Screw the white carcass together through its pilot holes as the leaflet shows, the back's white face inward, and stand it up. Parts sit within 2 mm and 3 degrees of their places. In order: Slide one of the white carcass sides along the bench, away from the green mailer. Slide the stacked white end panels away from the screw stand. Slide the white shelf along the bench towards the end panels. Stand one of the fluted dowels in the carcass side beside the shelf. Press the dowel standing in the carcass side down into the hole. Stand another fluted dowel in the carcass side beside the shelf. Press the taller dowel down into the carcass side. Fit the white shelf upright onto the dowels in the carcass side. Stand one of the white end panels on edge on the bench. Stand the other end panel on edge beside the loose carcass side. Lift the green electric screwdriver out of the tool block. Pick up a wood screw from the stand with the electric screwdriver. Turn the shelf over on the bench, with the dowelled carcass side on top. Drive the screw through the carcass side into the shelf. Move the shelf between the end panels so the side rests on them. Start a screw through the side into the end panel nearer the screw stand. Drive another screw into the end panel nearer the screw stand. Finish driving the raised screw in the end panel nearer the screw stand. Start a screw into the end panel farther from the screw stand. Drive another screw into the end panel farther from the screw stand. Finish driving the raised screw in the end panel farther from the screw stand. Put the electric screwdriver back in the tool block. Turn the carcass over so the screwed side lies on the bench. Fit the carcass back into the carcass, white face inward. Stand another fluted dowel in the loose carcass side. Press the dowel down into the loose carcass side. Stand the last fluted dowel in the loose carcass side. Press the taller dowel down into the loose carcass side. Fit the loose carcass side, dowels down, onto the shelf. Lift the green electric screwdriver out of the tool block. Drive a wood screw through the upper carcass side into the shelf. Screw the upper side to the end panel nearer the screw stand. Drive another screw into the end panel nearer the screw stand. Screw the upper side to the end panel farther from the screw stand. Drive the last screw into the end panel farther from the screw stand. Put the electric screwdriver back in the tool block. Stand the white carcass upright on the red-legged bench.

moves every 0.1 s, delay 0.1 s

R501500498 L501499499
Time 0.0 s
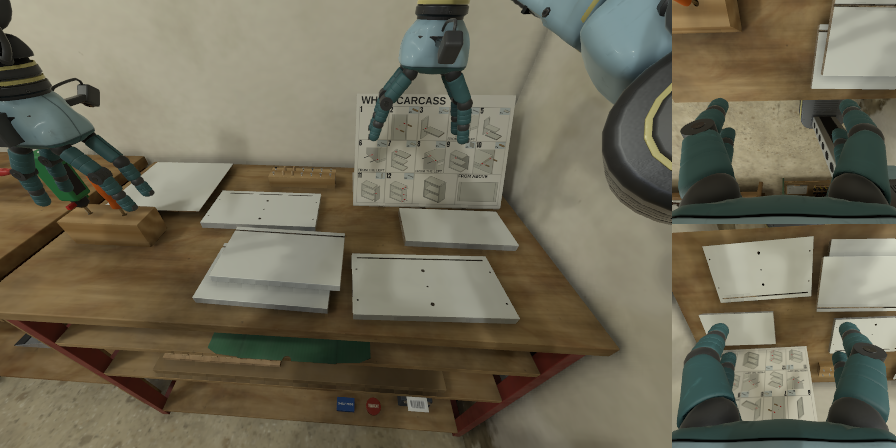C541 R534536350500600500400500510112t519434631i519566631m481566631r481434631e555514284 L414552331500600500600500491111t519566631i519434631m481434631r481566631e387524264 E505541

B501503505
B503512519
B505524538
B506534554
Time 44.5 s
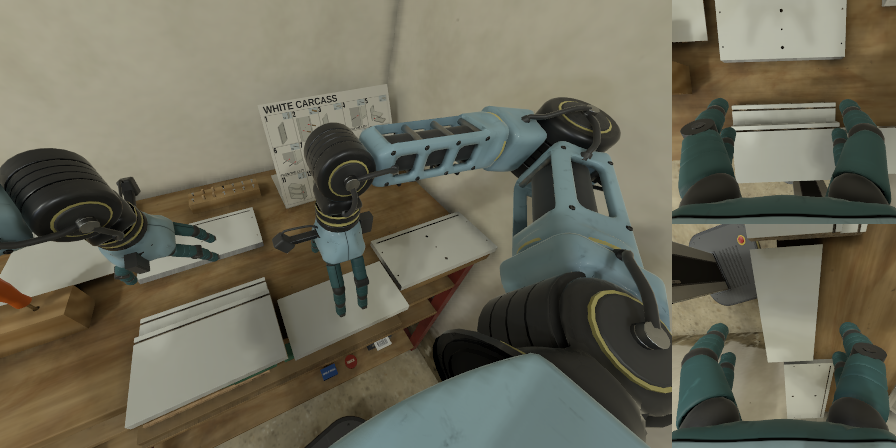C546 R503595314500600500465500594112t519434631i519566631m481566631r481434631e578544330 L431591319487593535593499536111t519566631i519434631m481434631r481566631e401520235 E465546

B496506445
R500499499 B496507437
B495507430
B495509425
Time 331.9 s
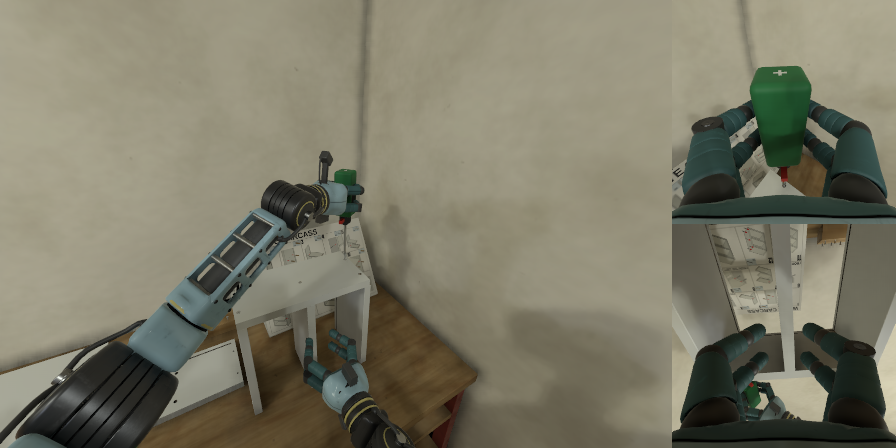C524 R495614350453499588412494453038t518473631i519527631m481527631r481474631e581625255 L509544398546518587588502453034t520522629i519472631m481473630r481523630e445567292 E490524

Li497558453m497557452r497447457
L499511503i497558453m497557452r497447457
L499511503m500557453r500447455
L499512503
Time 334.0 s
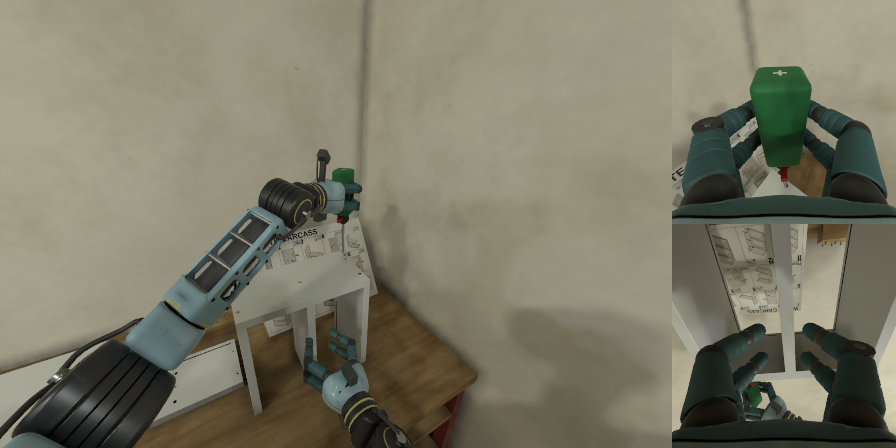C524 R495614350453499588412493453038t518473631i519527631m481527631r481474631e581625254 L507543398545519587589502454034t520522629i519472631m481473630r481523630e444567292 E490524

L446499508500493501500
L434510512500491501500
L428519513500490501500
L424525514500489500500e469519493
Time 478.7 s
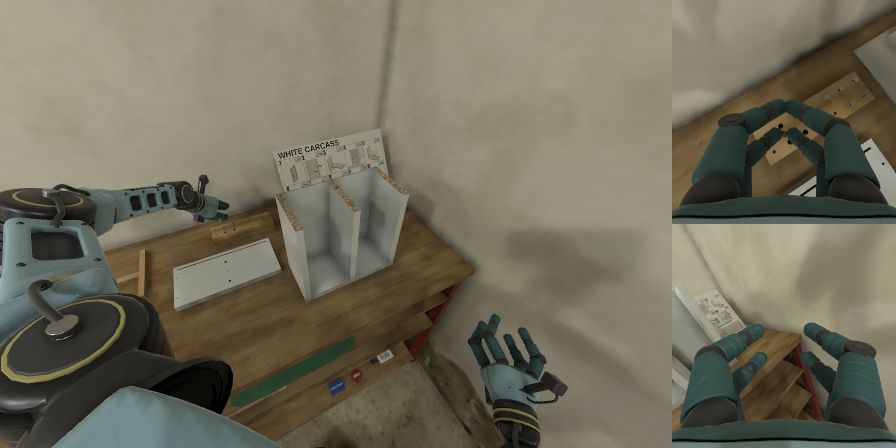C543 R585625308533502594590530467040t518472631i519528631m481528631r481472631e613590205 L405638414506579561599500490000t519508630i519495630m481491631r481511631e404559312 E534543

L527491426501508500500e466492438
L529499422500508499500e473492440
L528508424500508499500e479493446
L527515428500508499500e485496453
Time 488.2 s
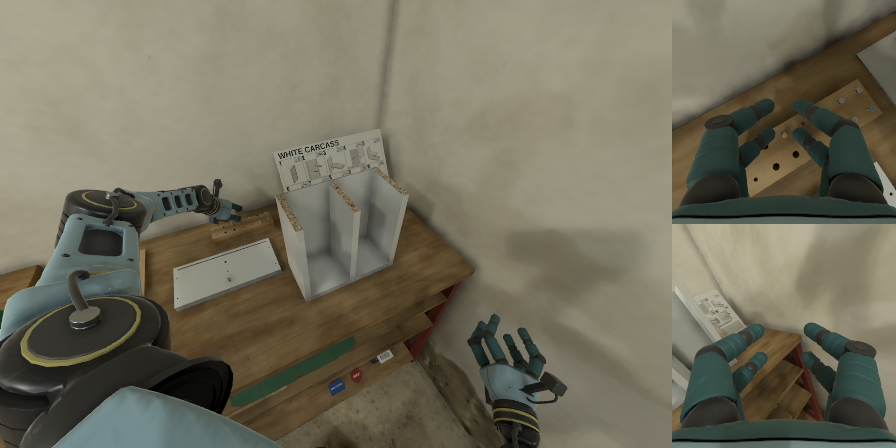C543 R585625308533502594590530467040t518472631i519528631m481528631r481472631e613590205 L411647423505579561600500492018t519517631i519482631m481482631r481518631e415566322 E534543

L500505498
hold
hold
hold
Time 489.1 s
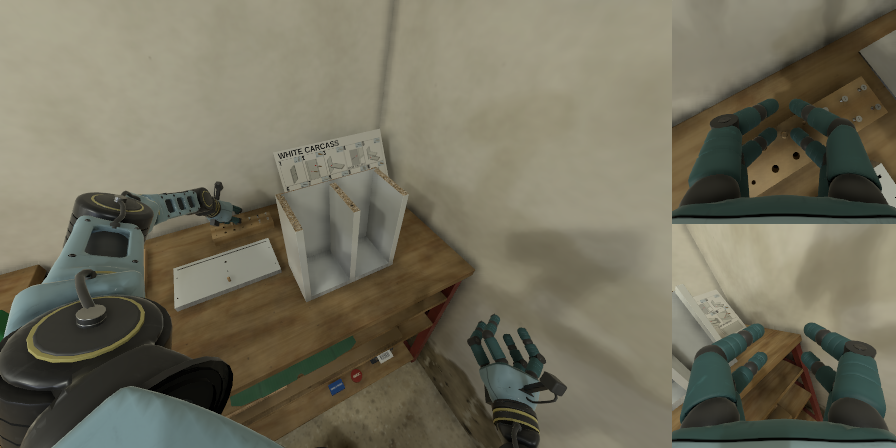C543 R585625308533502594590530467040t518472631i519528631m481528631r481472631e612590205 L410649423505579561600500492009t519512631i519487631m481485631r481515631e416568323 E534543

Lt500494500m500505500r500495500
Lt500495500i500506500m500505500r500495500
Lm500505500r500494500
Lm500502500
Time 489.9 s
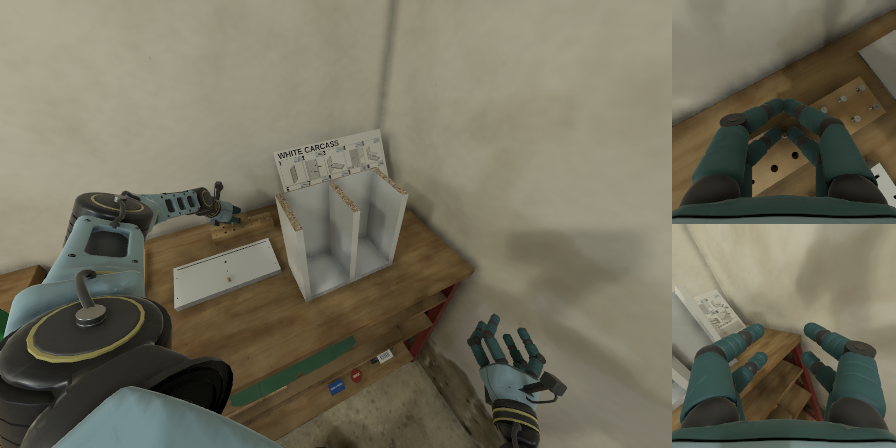C543 R585625308533502594590530467040t518472631i519528631m481528631r481472631e612590206 L411649423505579561600499492000t519505632i519493632m481491631r481511632e416568323 E534543

Lt500496498
hold
hold
L500497499t500497498i500505497
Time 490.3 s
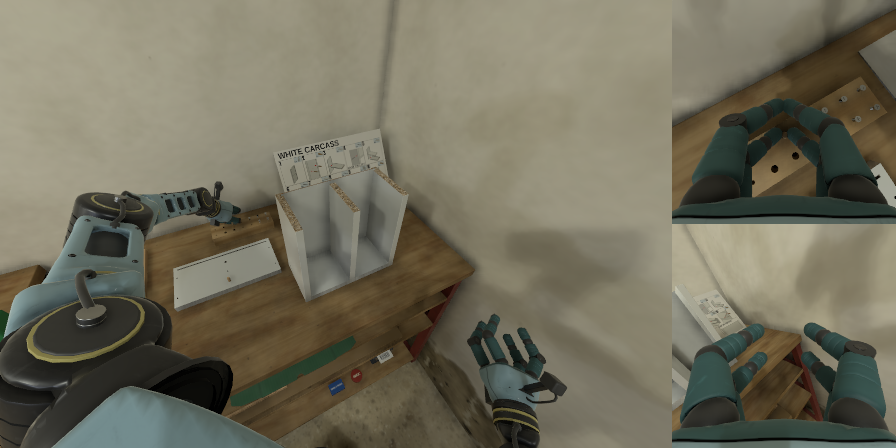C543 R585625308533502594590530467040t518472631i519528631m481528631r481472631e612590205 L410649423505579561600499492000t519505632i519493632m481491631r481511631e416568323 E534543

L500492499500501501500
L500486499
L500481498
L501476495
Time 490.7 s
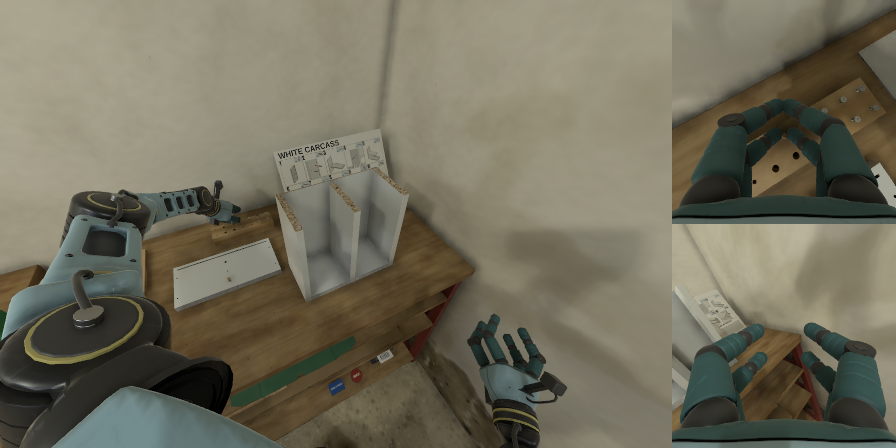C543 R585625308533502594590530467040t518472631i519528631m481528631r481472631e613590205 L411647423505579561600500491000t519505631i519493631m481491631r481511631e415567322 E534543

L502472491501502500500i500505498
L504471480500504500500t500498499
L507474466500507500500
L511478449499511500500i500504498
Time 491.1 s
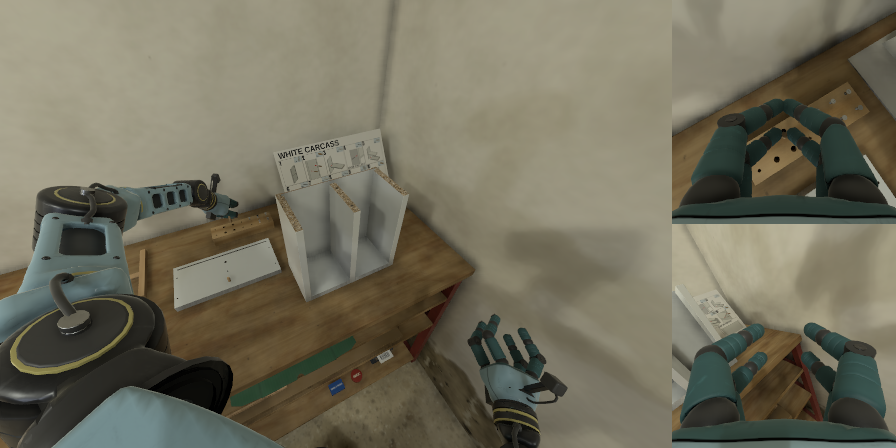C543 R585625308533502594590530467040t518472631i519528631m481528631r481472631e612590205 L411640421506579561599501490000t519505631i519493631m481490631r481511631e410562318 E534543

L514483435499514500500e459485445
L514491427499518500500e463488441
L513499425499521500500e468492442
Re499501500 L509509432499522499500e477498451
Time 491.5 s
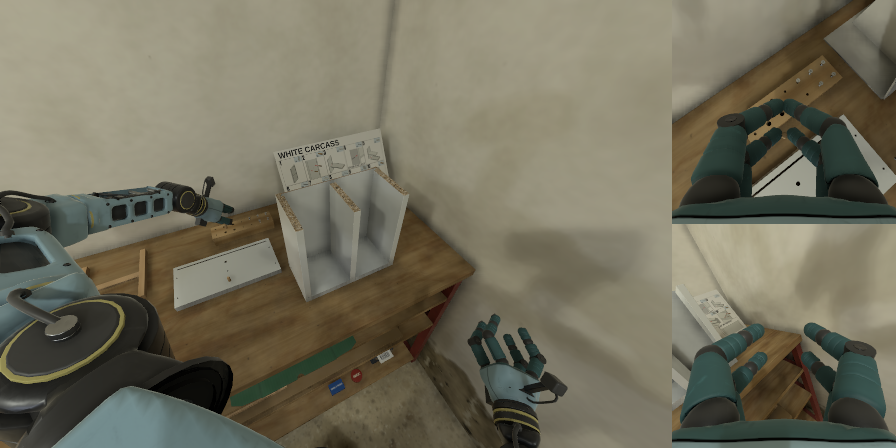C543 R585624308533502594590530467040t518472631i519528631m481528631r481472631e613590205 L414634404513579560597501477000t519506631i519493631m481490631r481511631e397556303 E534543

L505517443499523499500e485505460
L500523457500521499500
L496525471500519499500
L494523482501515499500
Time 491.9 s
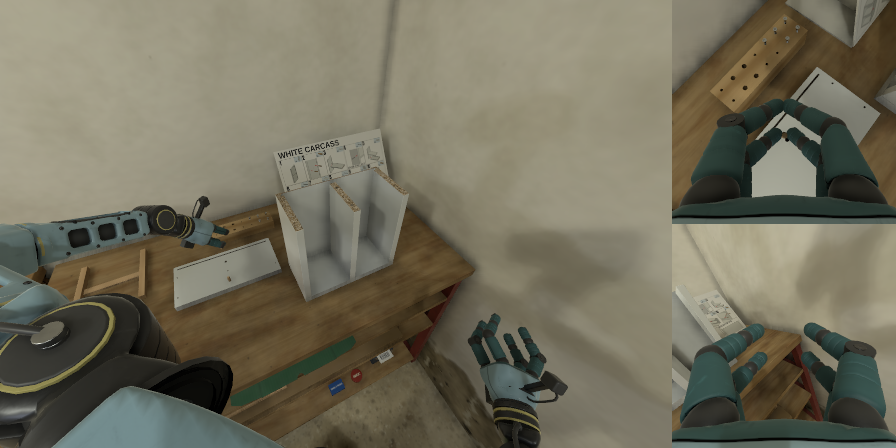C543 R585625308533502594590530467040t518472631i519528631m481528631r481472631e613590205 L416638386526580555590501456000t519506631i519493631m481490631r481511631e391556290 E534543

L494519490501511499500
L496512494500507499500
L498506497500504500500
hold
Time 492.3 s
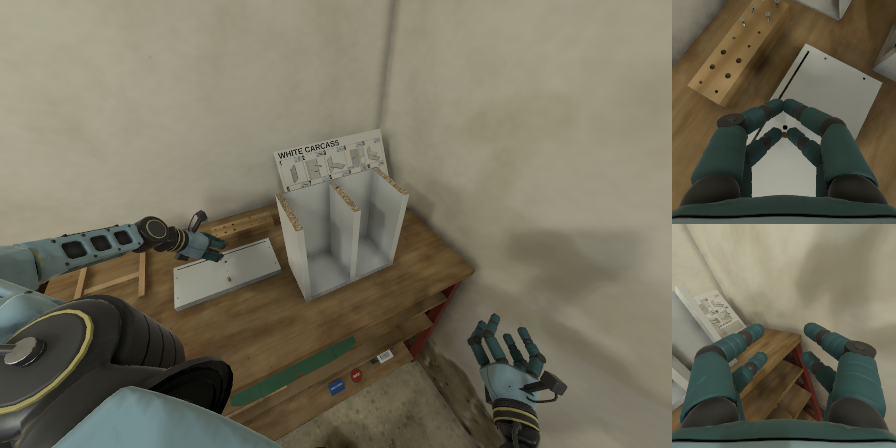C543 R585625308533502594590530467040t518472631i519528631m481528631r481472631e613590205 L415645381534579551583501444000t519506631i519493631m481490631r481511631e391562288 E534543

hold
hold
hold
L501500500501500497500t500498498
L502501502501500495500
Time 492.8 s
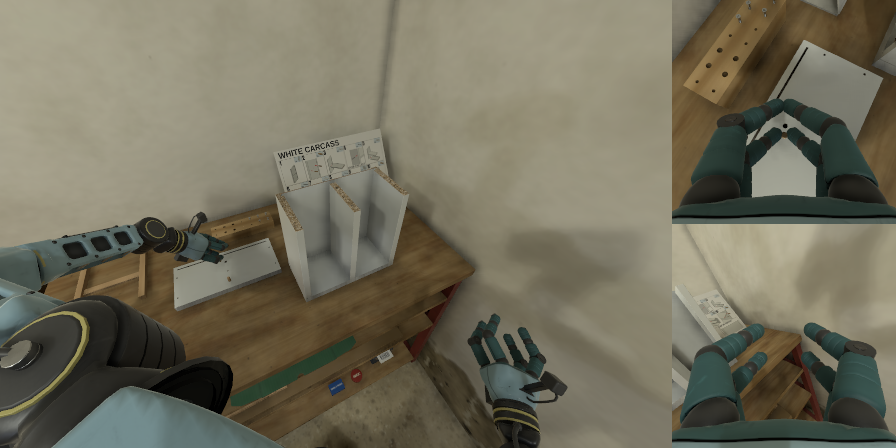C543 R585625308533502594590530467040t518472631i519528631m481528631r481472631e613590205 L414646381535579550582501442000t519506631i519493631m481490631r481511631e391562288 E534543

L503502503501500493500i500503498
L503504504501500492500t500498499i500503498
L503505503502500493500
L502507502502500495500
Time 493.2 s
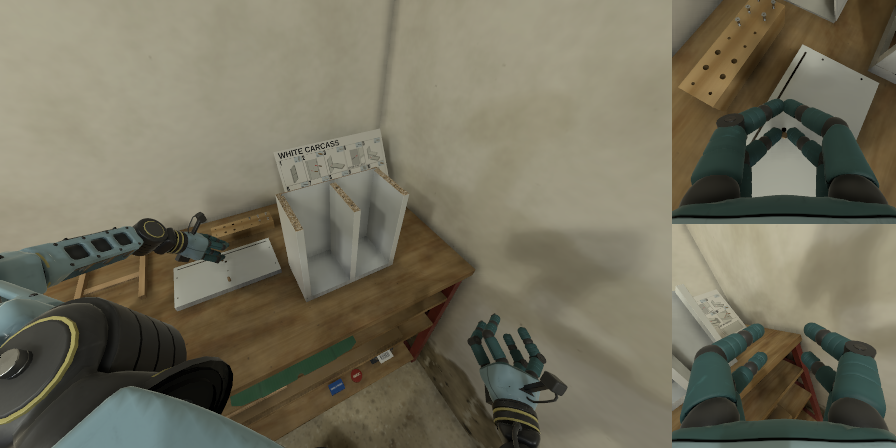C543 R585625308533502594590530467040t518472631i519528631m481528631r481472631e613590205 L415647382540576551582496442000t519506630i519493630m481490631r481511631e391565288 E534543

L502507501501500497500
L501507500
L501505499
L500504499
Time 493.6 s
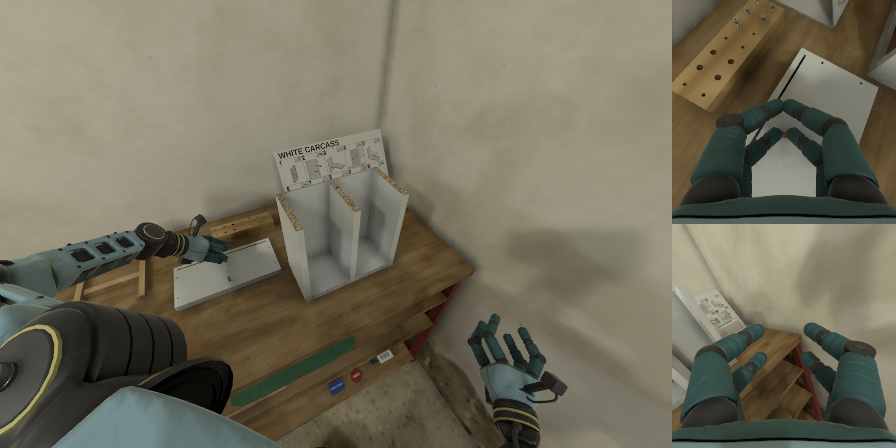C543 R585625308533502594590530467040t518472631i519528631m481528631r481472631e613590205 L416649383543574552581493442000t519506630i519493630m481490631r481511631e392569289 E534543

hold
hold
hold
hold
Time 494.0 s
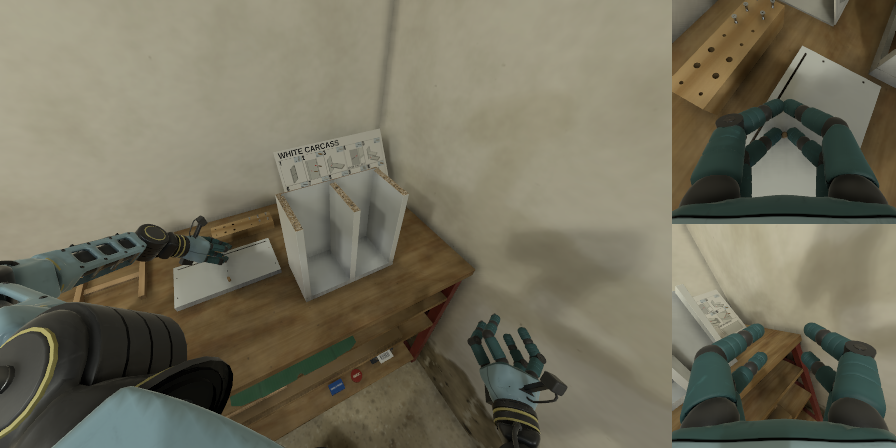C543 R585625308533502594590530467040t518472631i519528631m481528631r481472631e612590205 L416650383543574552581493442000t519506630i519493630m481491631r481511631e392569289 E534543

Lt500500499i500502499m500503499r500496498
Lt500506500i500496500m500499499r500500499
Lt500512501i500489501m500494500r500504500
Lt500513501i500488501m500493500r500506500
Lt500508501m500493501r500506500
Li500496500m500496500r500503500
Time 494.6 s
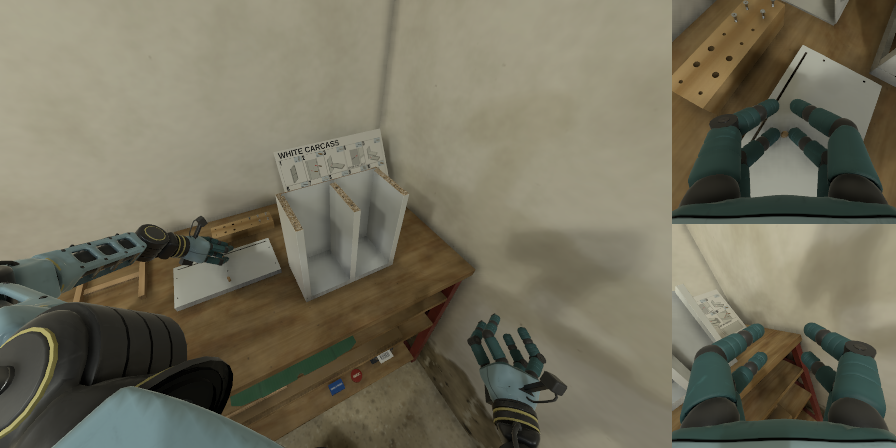C543 R585625308533502594590530467040t518472631i519528631m481528631r481472631e613590205 L416650383543574552581493442014t519516631i519485631m481487631r481514631e392569289 E534543

Li500499500
Lt500499500
Li500501500
hold
L500497498
L501494498t500499500i500501500
L501491498500500501500
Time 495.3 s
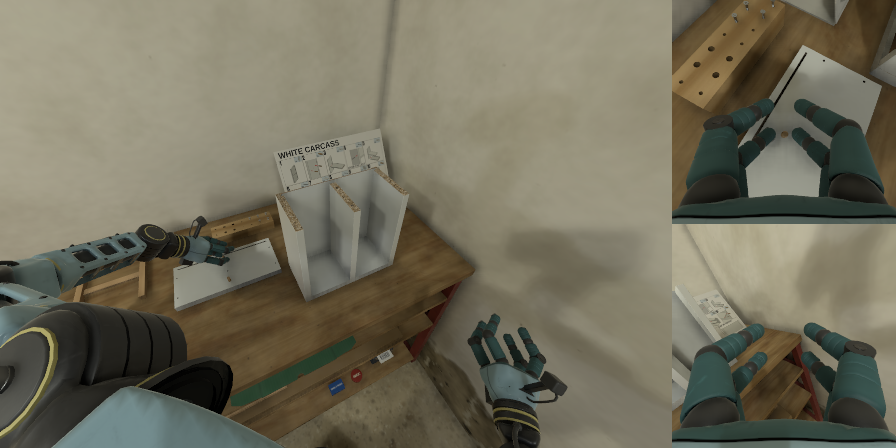C543 R585625308533502594590530467040t518472631i519528631m481528631r481472631e613590205 L416650383543574552581493442020t519518631i519482631m481483631r481517631e392569289 E534543

L502489497500500502500
L504489496500500503500
L507491495499500505500
L510494494499500507500
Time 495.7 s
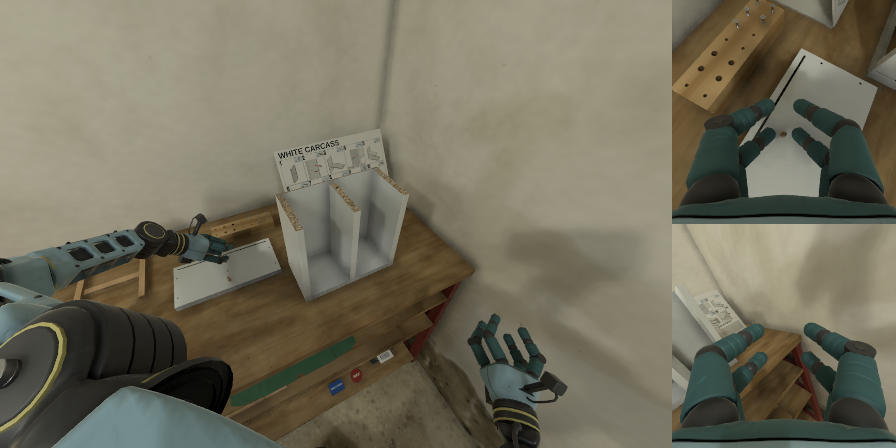C543 R585625308533502594590530467040t518472631i519528631m481528631r481472631e613590205 L416648383542575552581494442018t519517631i519483631m481483631r481517631e392567288 E534543

L511496493499500508500
L510500494499500507500
L507503495
L504507497
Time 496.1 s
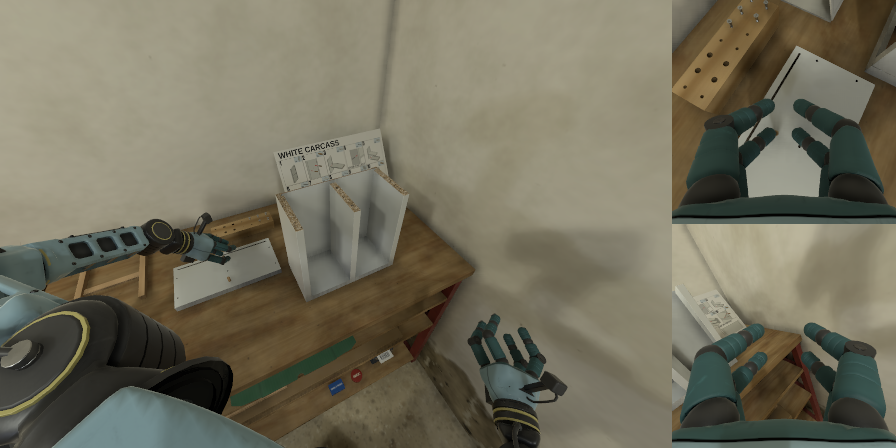C543 R585625308533502594590530467040t518472631i519528631m481528631r481472631e613590205 L419646381536578551582500443018t519517631i519483631m481483631r481517631e391561289 E534543

L501509498
L500510498
L500512498m500501501
L500514498
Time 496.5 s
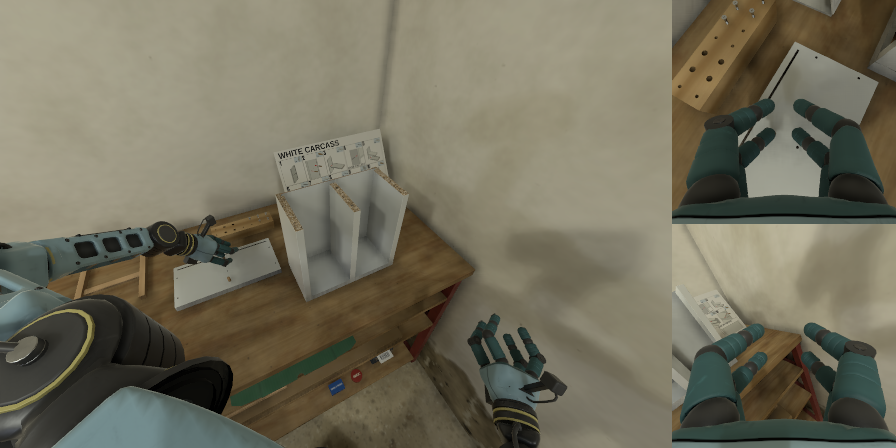C543 R585625308533502594590530467040t518472631i519528631m481528631r481472631e612590206 L419648381535579551582501442018t519517631i519483631m481482630r481517631e391561291 E534543

L500516498
L500515498
Lm500501502
hold
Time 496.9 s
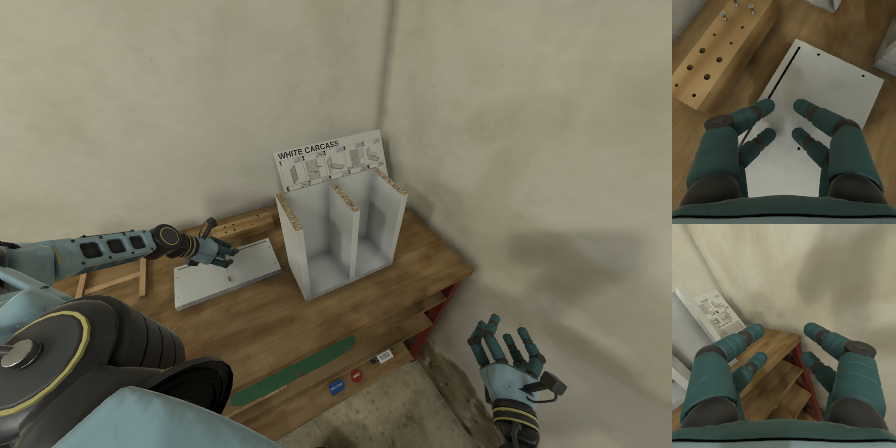C543 R585625309533502594590530468040t518472631i519528631m481528631r481472631e612590207 L419650382534578552582503442018t519517631i519483631m481483630r481517631e392562293 E534543

hold
Lm500500503
hold
Lm500500504
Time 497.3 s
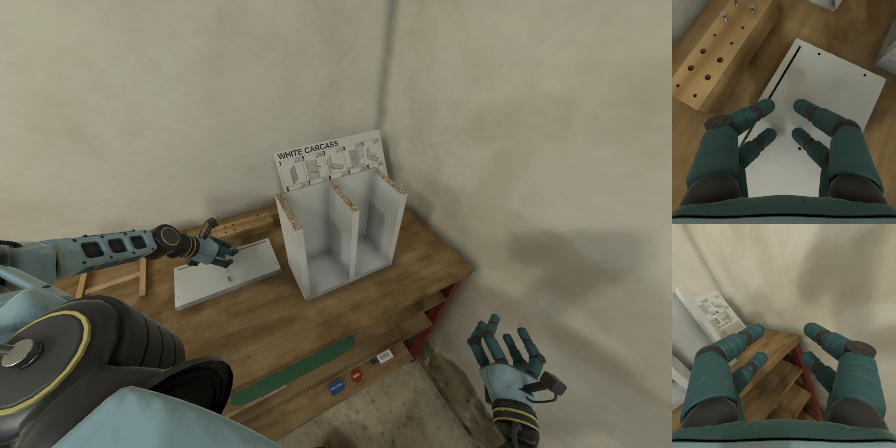C543 R585625309533502594590530468040t518472631i519528631m481528631r481472631e612590207 L419650383533579552582504442018t519517631i519483631m481484630r481517631e391562294 E534543

Lm500499504
hold
R496502500 L501511498t500512500i500488500m500484503r500513500
R491505495 L501508498t500524500i500476500m500468502r500524500
R484510487 L501503498t500534500i500466500m500450498r500535500
R477514479 L499496499t500538500i500461500m500434491r500539500
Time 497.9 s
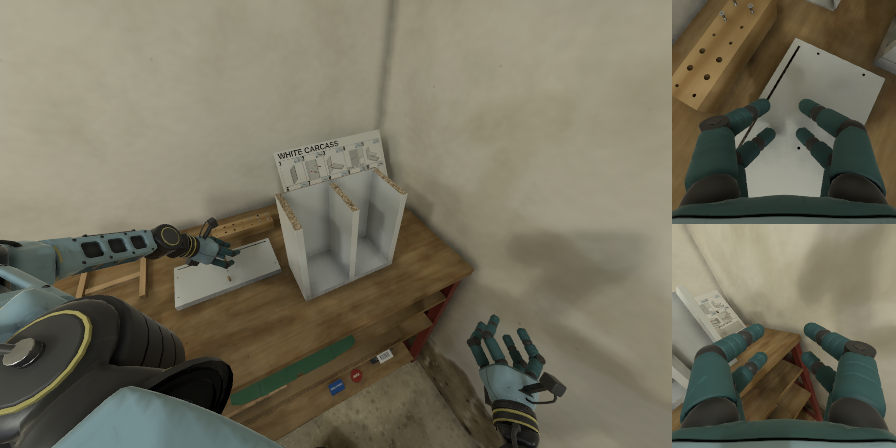C543 R584625308533502594590530468040t518472631i519528631m481528631r481472631e611590207 L419650382533579552582503442037t519528631i519474631m481481630r481526632e391562294 E534543

R471518471 L500485502i500470499m500456492r500530499
R468521462 L500478498502500498500t500515499m500487498
R468522458e488516494 L501478496506499499500m500506503
R470522460 L501482496512498499500m500510505
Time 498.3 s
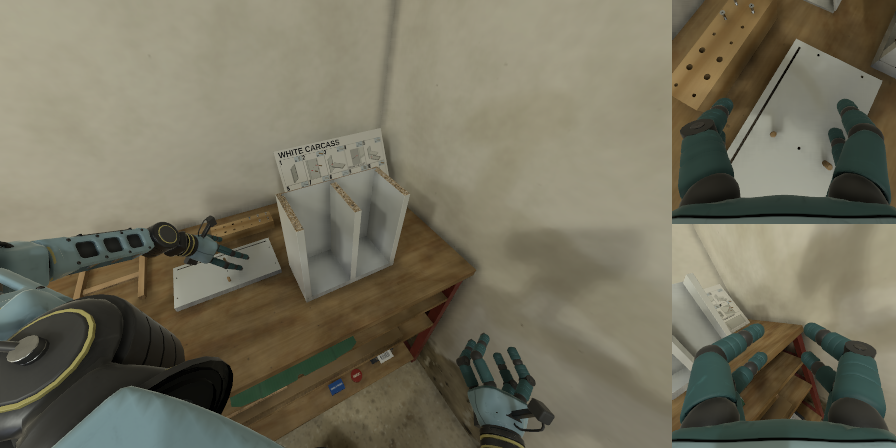C543 R577630299533503594590530467040t518472631i519528631m481528631r481472631e610594202 L420648380535579550582501442111t519565631i519437632m481423626r481564632e392561290 E534543

R473520466 L499489498517497500500i500499500m500507503
R476517473 L498493499522496500500
R481513478 L498494498525495501500
R486509483 L498492498526495502500m500501500
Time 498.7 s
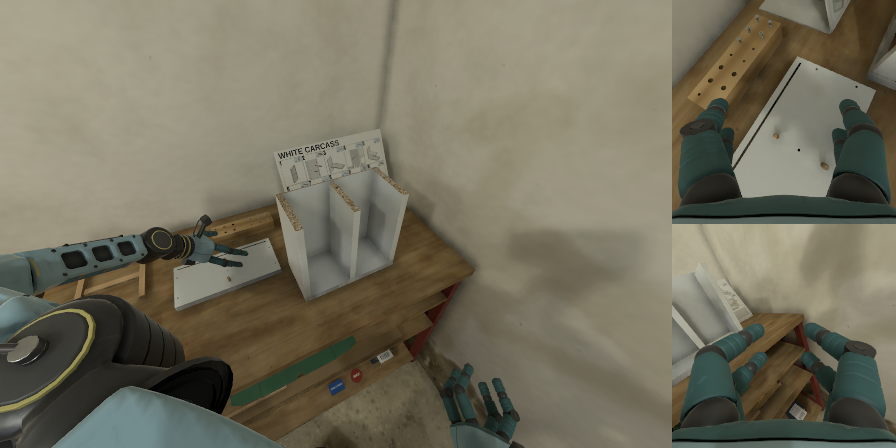C543 R568637289533502594590530467040t518472631i519528631m481528631r481472631e606599201 L419644381534570563583509445111t519566631i519434631m481433631r481566631e390562284 E534543

R491507487 L499489498525495504500
L500485499521497506500
L498483500514499509500
L496482502505501512500
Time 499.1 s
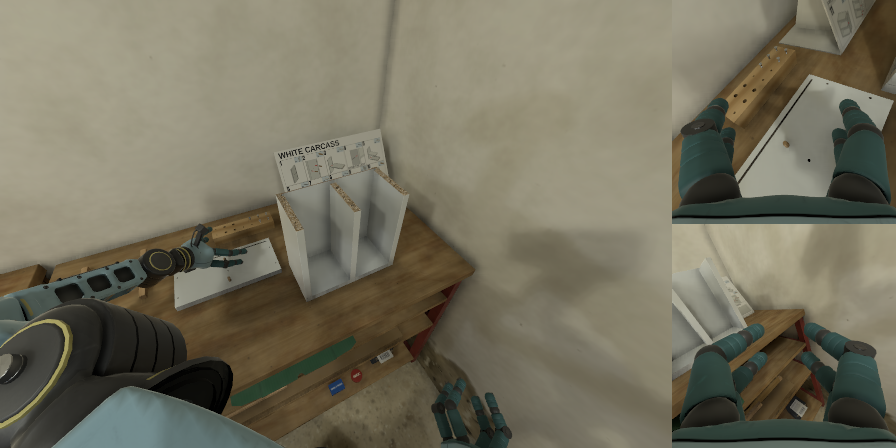C543 R564639284534502594590530467040t518472631i519528631m481528631r481472631e604601200 L418641381528552581585525454111t519566631i519434631m481434631r481566631e390571274 E534543

L496485502495504513500
L499490502487506513500
L501496501481508512500
L503500500479508511500
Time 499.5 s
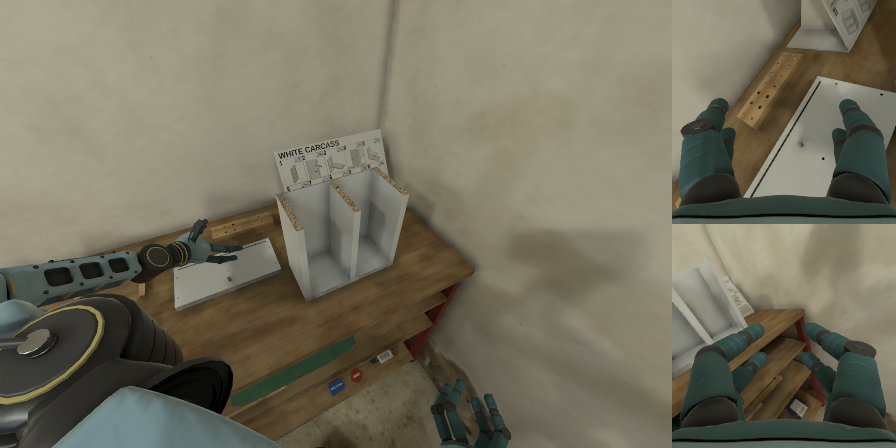C543 R564640284533502594590530467040t518472631i519528631m481528631r481472631e604601200 L416635382523555580580537452111t519566631i519434631m481434631r481566631e389556280 E534543

L503504499477509510500
L502506499476509510500
L502507499476509509500
L501508499476509509500
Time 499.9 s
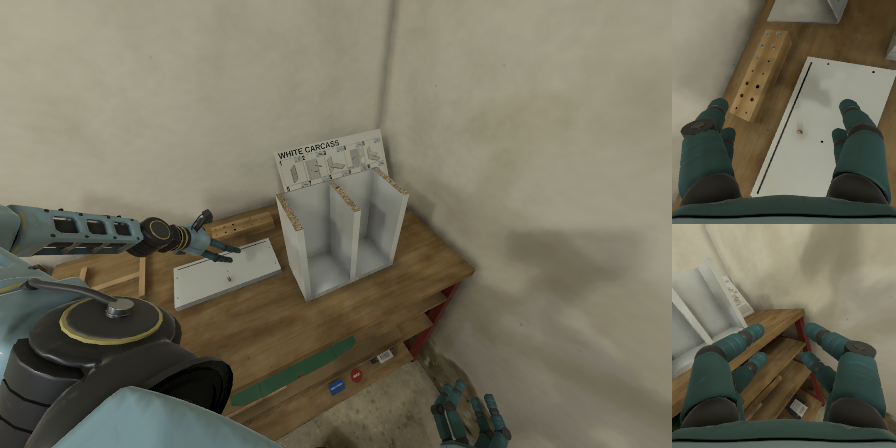C543 R564640284534502594590530467040t518472631i519528631m481528631r481472631e604601200 L416636382522575563570532437111t519566631i519434631m481434631r481566631e394540295 E534543

L501508498476509508500
L500509498475510508500e512509523
L499510498476510508500
L498510499476510508500
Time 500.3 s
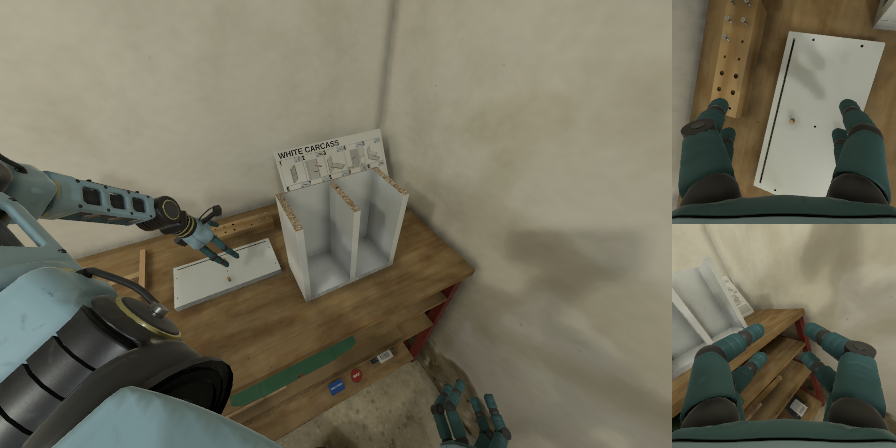C543 R564640284534502594590530467040t518472631i519528631m481528631r481472631e604601200 L416639381520590539561520423111t519566631i519434631m481434631r481566631e401536305 E534543

L497511499477509508500
L497511498477508507500
L497511498479507507500
L497510497481506506500
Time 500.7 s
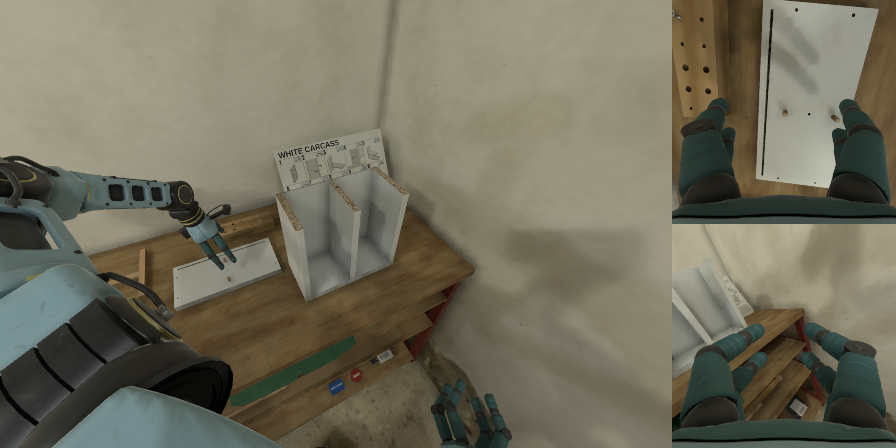C543 R564639284533502594590530467040t518472631i519528631m481528631r481472631e604601200 L416643381515598513551503414111t519566631i519434631m481434631r481566631e402547310 E534543

L498508497485505505500
L499506497487505504500
L500505497490504504500
L501504498492503503500
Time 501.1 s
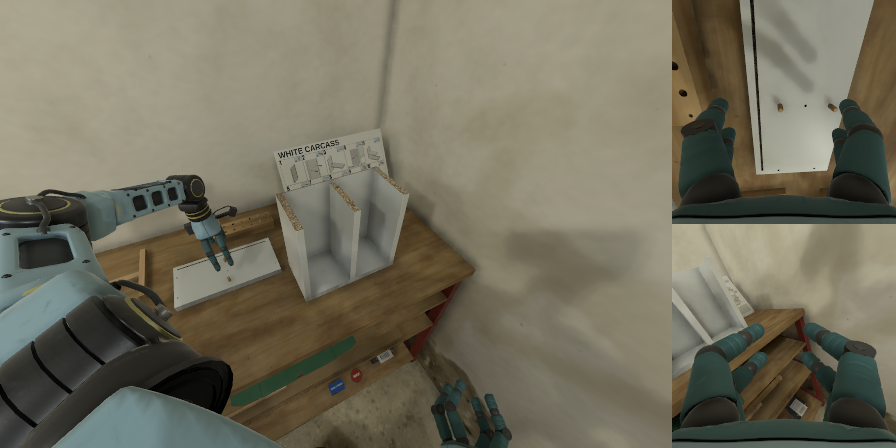C543 R564639284533502594590530467040t518472631i519528631m481528631r481472631e604601200 L415646380510599494545490412111t519566631i519434631m481434631r481566631e404563313 E534543

L501503498495502502500
hold
hold
hold
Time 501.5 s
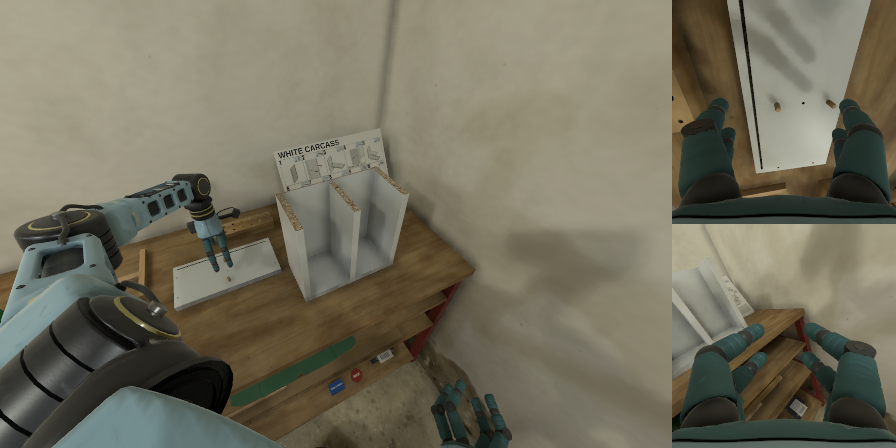C543 R564639284533502594590530467040t518472631i519528631m481528631r481472631e604601199 L415647380507599486543484411111t519566631i519434631m481434631r481566631e407569314 E534543

hold
L500503498
L501508498
L501514498
L501518498
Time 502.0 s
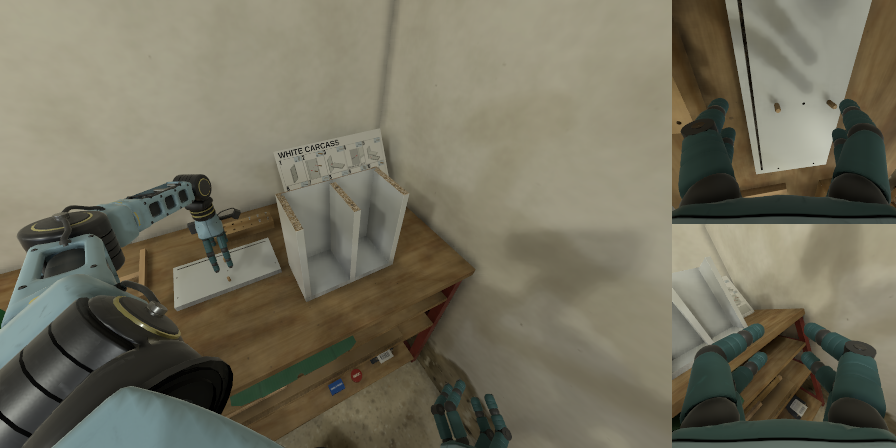C543 R564639284533502594590530467040t518472631i519528631m481528631r481472631e604601200 L415648380507599486543484411111t519566631i519434631m481434631r481566631e408570315 E534543

L501519499
L500518499
L501515499
L501511498
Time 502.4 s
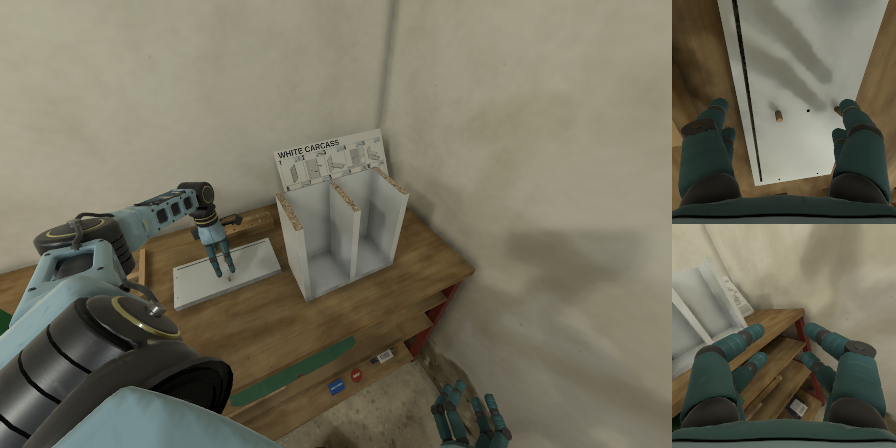C543 R564639284533502594590530467040t518472631i519528631m481528631r481472631e604601200 L415654380507599486543484411111t519566631i519434631m481434631r481566631e410574315 E534543

L503507493
L505503487
L509500479
L513499472
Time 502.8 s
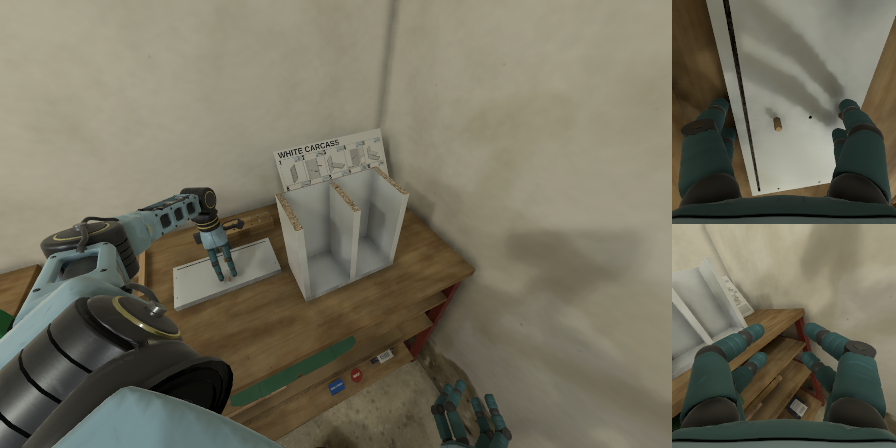C543 R564639284533502594590530467040t518472631i519528631m481528631r481472631e604601199 L416657379507599486543484411111t519566631i519434631m481434631r481566631e410575315 E534543

L517499465
L519499460
L520498458i500502501m500502501
L521499457499500500500
